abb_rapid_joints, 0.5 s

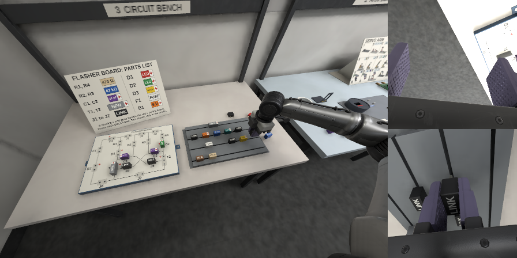R joints 91 78 -97 110 88 -84 -44, 440 -448 64, 1 0 -100, -97 23 -1, 17. L joints 117 62 -101 86 101 -103 64, 525 452 264, 0 0 -100, 64 -77 0, 94. Torso joints 233. Base. Head -25 52. Camera 228 -32 556, 56 -26 -79, -42 -91 0
T_ROB_R: MoveAbsJ [91.2,77.8,-97.0,110.1,88.0,-84.1,-44.3], vmax, fine, tool0;
T_ROB_R: g_MoveTo 17.2;
T_ROB_L: MoveAbsJ [116.6,62.0,-101.2,85.6,101.3,-103.1,63.5], vmax, fine, tool0;
T_ROB_L: g_MoveTo 94.0;
Set_torso [233.2];
Set_base [0.0,0.0,0.0];
Set_head [-24.9,51.9];

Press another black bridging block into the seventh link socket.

T_ROB_R: MoveAbsJ [93.7,61.2,-98.7,116.9,89.1,-84.3,-21.1], vmax, fine, tool0;
T_ROB_R: g_MoveTo 0.2;
T_ROB_L: MoveAbsJ [116.6,61.9,-100.9,85.4,101.2,-103.4,63.5], vmax, fine, tool0;
Set_torso [231.6];
Set_base [-0.1,0.0,0.0];
